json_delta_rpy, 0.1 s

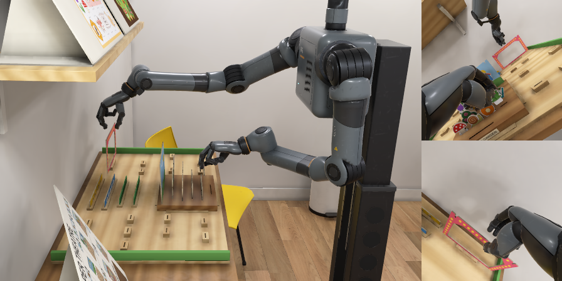R 782 -277 175, 7 1 -100, 99 11 7, 26, tips 17 26 124, 25 68 124, 6 68 125, -12 33 67. L 419 -102 82, 51 -2 -86, -86 4 -51, 0, tips 21 -58 114, 25 -68 125, 6 -66 128, -12 -33 68. Base. Camera 486 1488 704, -4 -95 -31, -100 4 3

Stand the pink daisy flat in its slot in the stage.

{"right": {"position": {"x": 0.1, "y": -0.1, "z": -0.6}}, "left": {"position": {"x": 0.2, "y": 0.0, "z": -0.6}, "rotation": {"roll": 0.0, "pitch": -0.3, "yaw": 0.3}}}
